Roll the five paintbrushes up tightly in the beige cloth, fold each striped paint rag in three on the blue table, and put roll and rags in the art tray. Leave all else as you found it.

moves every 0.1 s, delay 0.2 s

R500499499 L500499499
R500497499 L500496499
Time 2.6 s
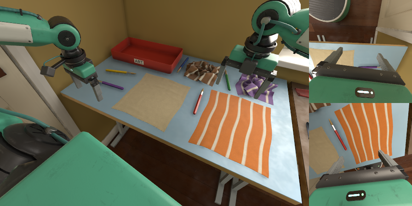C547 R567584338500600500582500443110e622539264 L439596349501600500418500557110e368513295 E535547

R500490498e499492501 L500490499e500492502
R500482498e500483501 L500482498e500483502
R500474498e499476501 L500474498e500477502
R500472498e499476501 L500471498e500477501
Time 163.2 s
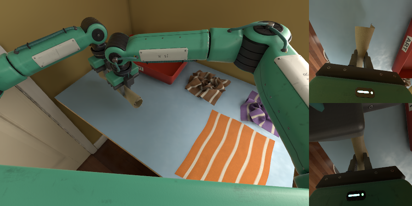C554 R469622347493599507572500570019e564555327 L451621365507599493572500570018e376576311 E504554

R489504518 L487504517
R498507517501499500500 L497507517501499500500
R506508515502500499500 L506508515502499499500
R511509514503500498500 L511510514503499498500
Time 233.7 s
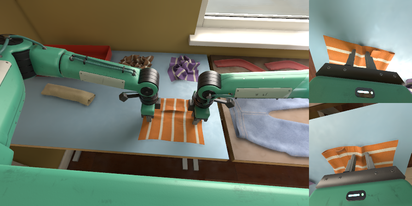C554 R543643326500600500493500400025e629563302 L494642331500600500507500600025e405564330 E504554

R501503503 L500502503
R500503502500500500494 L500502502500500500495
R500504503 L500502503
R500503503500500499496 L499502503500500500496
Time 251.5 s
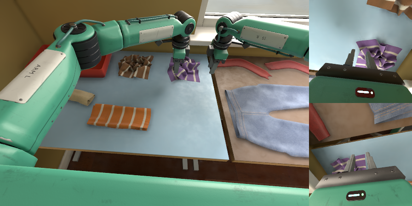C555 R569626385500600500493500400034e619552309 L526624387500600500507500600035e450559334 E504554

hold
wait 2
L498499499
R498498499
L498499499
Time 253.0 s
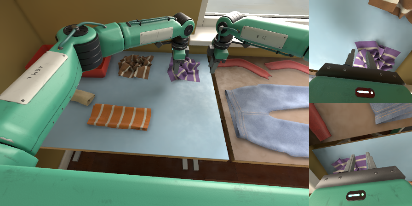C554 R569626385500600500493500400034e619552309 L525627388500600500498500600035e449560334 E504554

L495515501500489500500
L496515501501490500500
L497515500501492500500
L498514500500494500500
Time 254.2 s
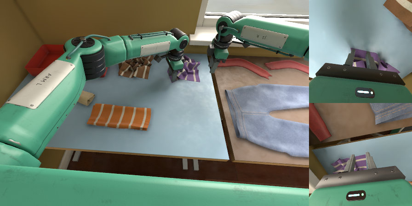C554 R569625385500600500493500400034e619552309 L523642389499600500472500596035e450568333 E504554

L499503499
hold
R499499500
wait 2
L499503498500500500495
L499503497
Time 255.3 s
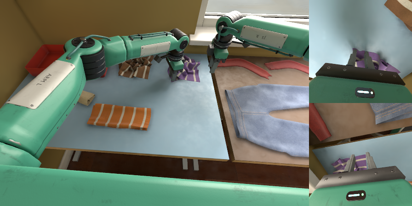C554 R569626385500600500493500400034e619552309 L523642389500600500472500596024e450568334 E504554

L499503496500500500494
L500503495
L500503495499500500496
L500503495
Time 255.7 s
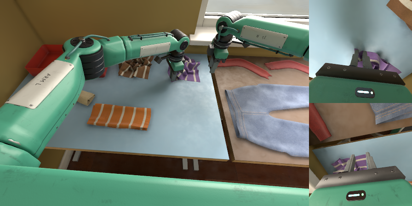C554 R569625385500600500493500400034e619552309 L523642388500600500472500596014e449568334 E504554

L499503496500500500497
L500503495
L500503495500500500497
L500503495
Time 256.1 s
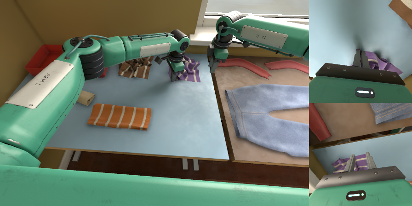C554 R569625385500600500493500400034e619552309 L523642387500600500472500596004e449568334 E504554

L499503496
hold
hold
L499503498499500500504
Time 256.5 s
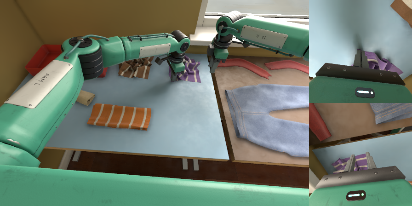C554 R569625385500600500493500400034e619552309 L524642386500600501472499596002e448568334 E504554

hold
hold
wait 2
R496500500 L497501498500502500500
R493501501 L495499497500503500500
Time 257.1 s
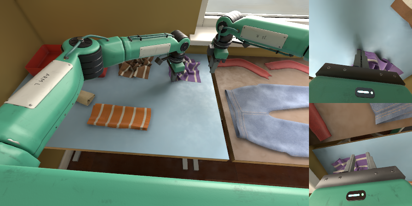C554 R569625385500600500493500400034e619552309 L524642386500600500472500596002e448568334 E504554

R490501501 L493497498500504500500
R489501501 L492495498500505500500
R488502501 L491493498500506500500
R487503502 L491493498500506500500
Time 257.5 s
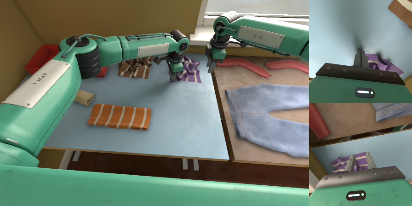C555 R566626386500600500493500400034e618553310 L522641385500600500476500597002e446568334 E504554

R487504502 L490494499500506500500
R487505502e487503508 L489496499500507500500
R488506501e489502506 L489497499499508500500
R489507501 L488498499500508500500
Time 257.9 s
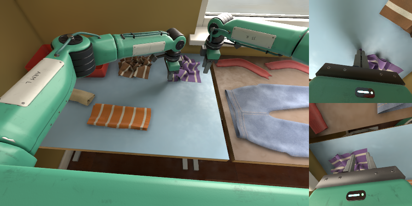C554 R562628387500600500493500400034e614554312 L518639385500600500485500599002e442567334 E504554

R489508501 L488499499500507500500
R489508502 L489499499500507500500
R491508501 L489500500500507500500
R493507501 L490500500500507500500
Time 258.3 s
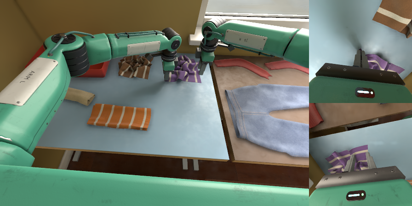C555 R557632388500600500493500400034e610555315 L514639385500600500497500600002e437566334 E504554

R494506500 L491500499500506500500
R494505500 L492500499500505500500
hold
R498500499
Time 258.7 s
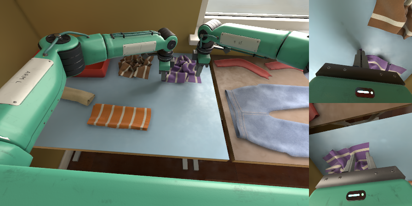C555 R554635389500600500493500400034e607557316 L510639385500600500506500600002e433566334 E504554

hold
hold
R501502498
R503506497
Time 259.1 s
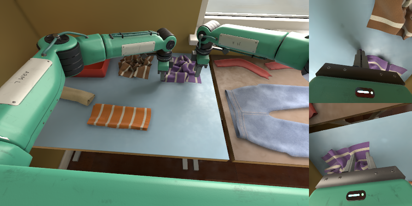C554 R554636389500600500493500400034e607557316 L510639385500600500507500600002e433567334 E504554

R505510496
R505511495
R504511496
R502510498
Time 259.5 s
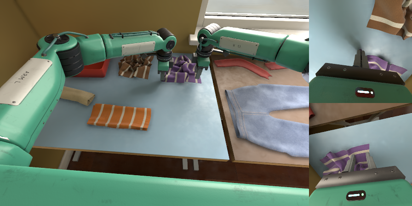C555 R555639388500600500493500400034e608558315 L510640385500600500507500600002e433567334 E504554

R500508499
R499505499 L499499499
R499504499
R500503499
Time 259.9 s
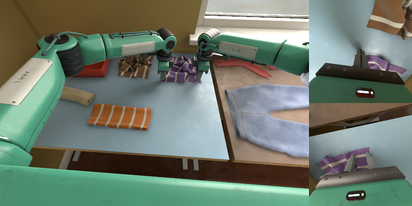C555 R556643387500600500493500400034e609561315 L510640385500600500507500600002e433567334 E504554

R500502499
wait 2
R500502497500500500495
R500503496
R500503496500500500494
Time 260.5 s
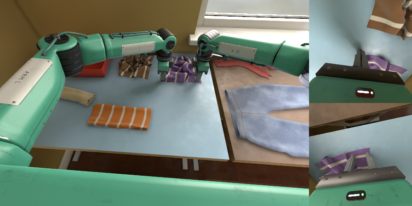C554 R556644387500600500493500400034e608561315 L510639386500600500507500600002e433567334 E504554

R499503496500500500494
R499503495
R500503495500500500494
R500503495
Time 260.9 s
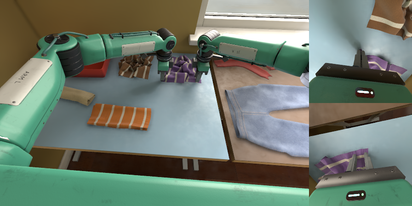C554 R556644387500600500493500400023e609561315 L510639386500600500507500600002e433567335 E504554

R500503496500500500494
R499503495
R500503495500500500497
R500503495
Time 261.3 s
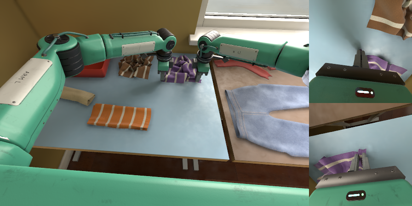C554 R556644385500600500493500400011e610561315 L510639386500600500507500600002e433567334 E504554

R500503495499500500497
R500503495
R500503495
R500503496500500500500
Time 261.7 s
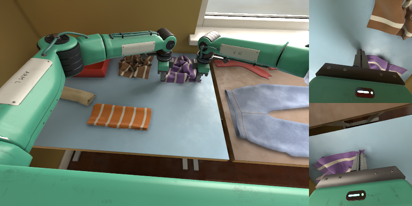C554 R556644384500600500493500400003e611561314 L510639386500600500507500600002e433567334 E504554

R500503497500500500497
hold
hold
R500503498499500500504
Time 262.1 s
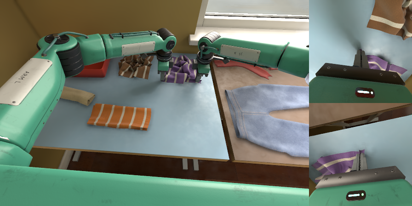C554 R556644384500600500493500400002e611561314 L510639386500600500507500600002e433567334 E504554

hold
hold
R500503498500500500500
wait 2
R501496498 L500493501e503496500
R503490499 L500486502e504493501
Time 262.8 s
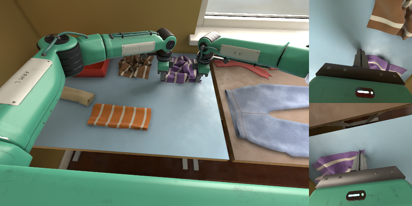C554 R556644384500600500493500400002e611561314 L510639386500600500507500600002e433567334 E504554

R504482501 L500481503e503490501
R503478501 L500480502e503491501
R503475501 L500478503e505491501
R504474502 L500475504e506490501
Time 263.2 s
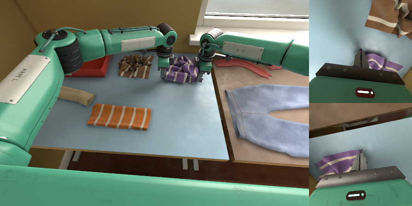C554 R557639384500600500493500400002e612559313 L510634387500600500507500600002e433563335 E504554

R504473503 L500474504e506488501
R504473503 L500474504
R505470503 L501472505
R505468504 L501471505
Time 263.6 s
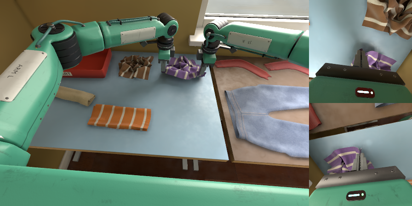C554 R559630385500600500493500400002e613555313 L510625388500600500507500600002e434559335 E504554

R505468504 L501469505
R504467505 L500468505
R503466505 L500468505
R503466505 L501468505
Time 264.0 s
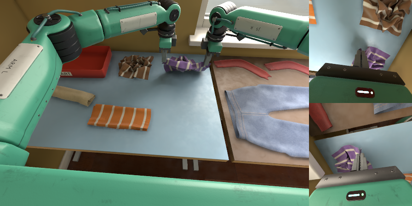C555 R561617387500600500493500400002e614549312 L511613391500600500507500600002e436554335 E504554

R503466505 L501467504e511484499
R502465504 L501466503e510482498
R502465503 L500466502e510483498
R502464502e492483502 L500467502
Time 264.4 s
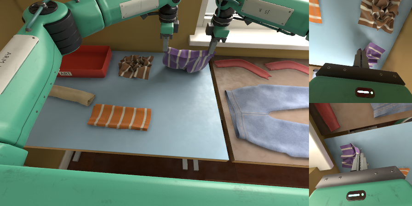C555 R563603390500600500493500400002e613543312 L511599393500600500507500600002e438547335 E504554

R501465502 L500468502
R501466501 L500468501
R500468500 L500468500
R500468499 L499470499
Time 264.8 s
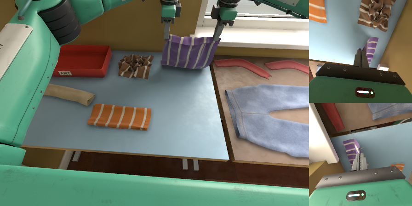C555 R564587391500600500493500400002e611534311 L512584395500600500507500600002e441538333 E504554

R499469499 L499471499
R499470499 L499472499
R500471498 L500473499
R500473498 L499474498e510487496
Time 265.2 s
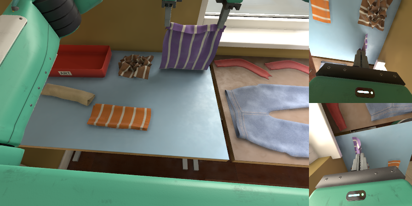C554 R564576392500600500493500400002e610530311 L512573395500600500507500600002e443534333 E504554

R499475498 L499477498e510487496
R498478498 L499478498
R499480498 L499481498
R500482498 L499483498
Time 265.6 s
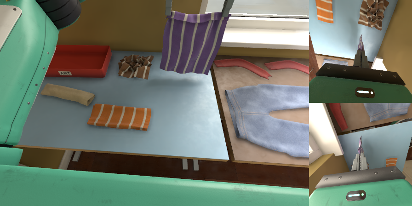C554 R564565391500600500493500400002e608526311 L512564395500600500507500600002e446528331 E504554

R499489498 L499490498
hold
hold
hold
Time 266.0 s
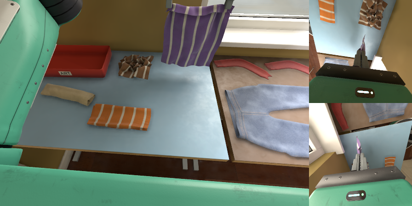C554 R564560391500600500493500400002e606523310 L512558395500600500507500600002e448525330 E504554

hold
hold
L498499498
hold
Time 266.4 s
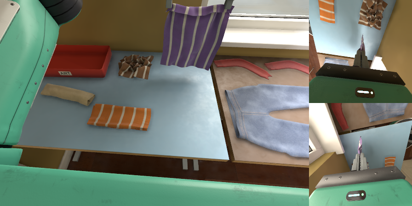C555 R564560391500600500493500400002e606523310 L512558394500600500507500600002e448525330 E504554

hold
R499499498
hold
hold
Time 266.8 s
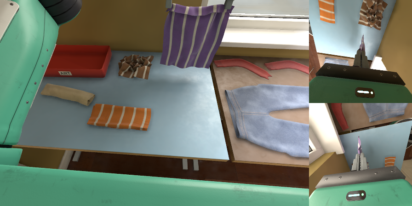C555 R564560391500600500493500400002e606523310 L512558394500600500507500600002e448525330 E504554

hold
hold
hold
hold
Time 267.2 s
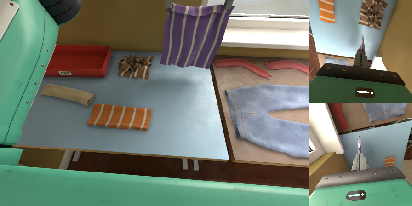C555 R564560391500600500493500400002e607523310 L512558394500600500507500600002e448525330 E504554

hold
hold
hold
hold
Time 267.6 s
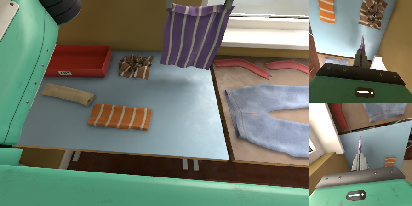C555 R564560391500600500493500400002e607523310 L512558394500600500507500600002e448525330 E504554

hold
hold
hold
R499505498 L499505497
R500511497 L498512497
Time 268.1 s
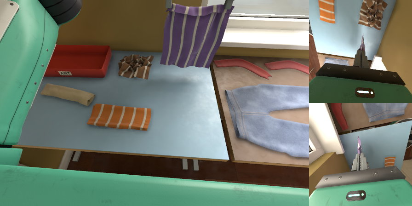C555 R564560391500600500493500400002e607523310 L512558394500600500507500600002e448525330 E504554

R500516497 L497516497
R501517496 L498517496
R500518495 L498518494
R500518493 L498519493
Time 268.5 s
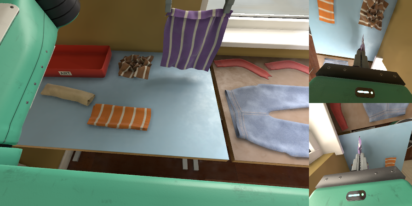C554 R564564391500600500493500400002e608525310 L512562394500600500507500600002e445528331 E504554

R499519491 L498519490e490509502
R499520488 L498519488
R498519485e510507496 L497519485
R498518483e511506495 L498520483
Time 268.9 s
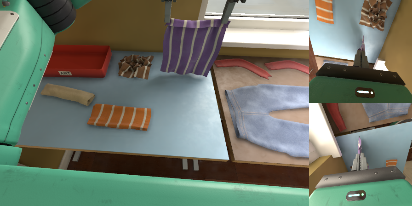C555 R565572388500600500493500400002e612528309 L511571391500600500507500600002e441531332 E504554

R498519481e511507495 L498520480
R498520480 L498519479
R498519478 L497519478
R498519478 L497519478
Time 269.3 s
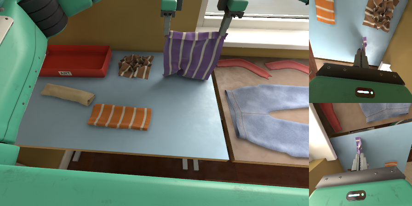C554 R564580382500600500493500400002e618531306 L511579385500600500507500600002e434535333 E504554

R498520477 L497519477
R498520477 L498519477
R498520477499500500500 L497521476499500500500e489509500
R497521476 L498521476
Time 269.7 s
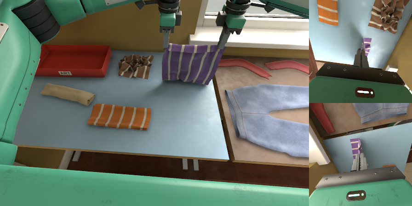C554 R564589373500600500493500400002e624534302 L510587376500600500507500600002e427539333 E504554

R497521476499500500500 L497521476499500500500
R498522476499500500500 L498522476498500500500
R498522477498500500500 L497522476
R498522477 L497522477498500500500
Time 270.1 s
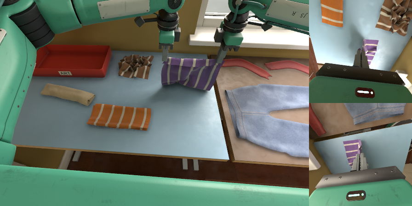C554 R563598364500600499493499400002e629538299 L510597367500600500507500600002e423543333 E504554

R498522477498500500500 L497522477
R498523476498500500500 L498522476498500500500e496510500
R498522477498500500500e505507496 L498522476498500500500
R498521477498500500500 L497522477498500500500
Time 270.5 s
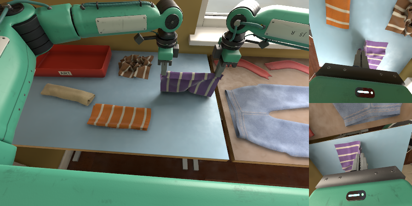C554 R562608354500600497493497400002e633542296 L509606358499600497506503600002e420548333 E504554

R497521477498500500500 L497521477498501500500
R497521477497500500500 L498521477497500500500
R498520478497500500500 L498520477497500500500
R498520478497500501500 L498519477497500500500
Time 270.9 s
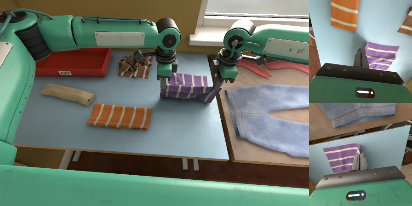C554 R562617345500600494493494400002e635546294 L508616348499600494507506600002e417552333 E504554

R498519477497500501500 L498518477497500500500
R498518478496500500500 L497518478496500500500
R498517479496500500500 L497517479496500500500
R498515479496500500500 L497516479496500500500
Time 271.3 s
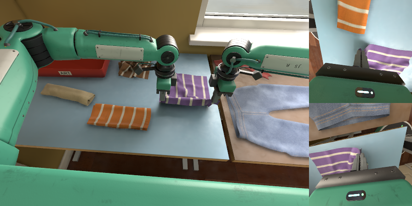C554 R561627335499599489493489401002e638551292 L508625338499599490507510599002e416559333 E504554

R498514479497500500500 L498514479497500500500e499509499
R498513479497500500500 L498512479497500500500e499508499
R498511479 L498510480e501505500
R498509480498500500500e503504498 L498510480498500500500e500509499
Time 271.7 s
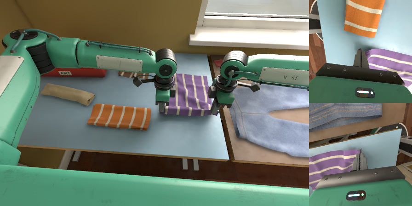C554 R561633327499599485493485401002e639554291 L507632330499599485506515599002e416563333 E504554

R498507482 L498508481e500508499
R498506483 L498506482e499506499
R498506483 L498506483e501504500
R499504486501500500500 L498504486501500500500e501502500
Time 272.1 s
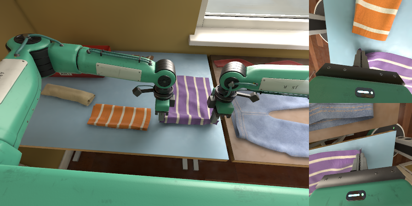C554 R560638319499598482493482402002e640556290 L506637322499598482506518598002e415566332 E504554

R499507491504500500500 L498506491504500500500e501502500
R499508496507500499500 L499508497507500499500
R499507499507500499500 L500507500507500499500
R499505501506500500500 L500505501506500500500
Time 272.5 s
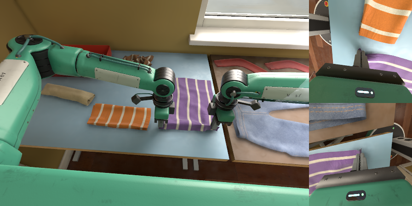C554 R560640314499599485493484401002e641557288 L506638317499599485506515599002e416566332 E504554

R500504502505500500500 L499505501505500500500
R500503501505500500500 L499505500505501500500
R499501500
hold
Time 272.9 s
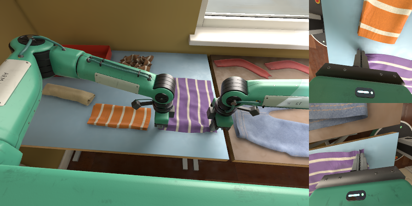C554 R560643315499600494493494400002e642558287 L506641318499600494507506600002e416566333 E504554

hold
hold
hold
hold
L500500501
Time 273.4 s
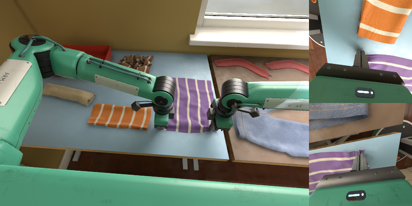C554 R560643315499600496493496400002e642558287 L506642318499600496507504600002e417566333 E504554

hold
L499500500
hold
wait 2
R499501499502500500500 L499501499502499500500
